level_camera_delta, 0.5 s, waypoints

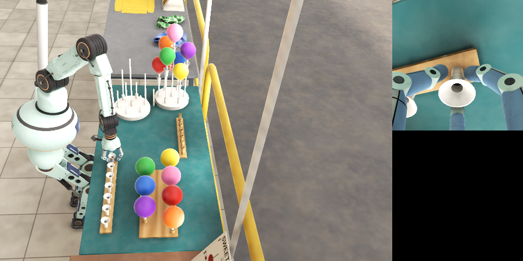R -316 1399 1378, 0 100 0, 65 0 76, 24, tips 0 -22 147, 15 9 147, -18 10 147. Base. Camera 1435, 5 65 76, 100 -8 0

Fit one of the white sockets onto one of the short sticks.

R500500500500500500477t500508499i492496499m508496499
